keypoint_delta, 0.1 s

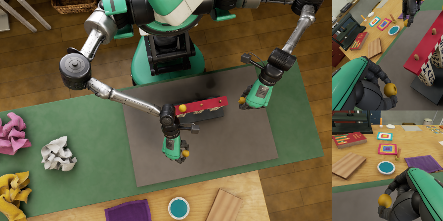R 78 934 -43, 48 86 -17, -33 -1 -94, 13, tips 15 27 124, 15 66 125, 7 45 63, -10 43 56, -22 42 51. L 295 872 160, -9 100 1, 28 1 96, 13, tips 15 -28 124, 15 -67 125, 7 -44 67, -10 -42 59, -22 -41 54. Base. Camera 1865, 0 99 14, 100 0 0

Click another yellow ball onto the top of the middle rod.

R526458530496501489504501514t500509498i501491498r500500500l500500500 L495519507533501478542501502t500496499i500504499m500500500r500499500l500500500 B500500500
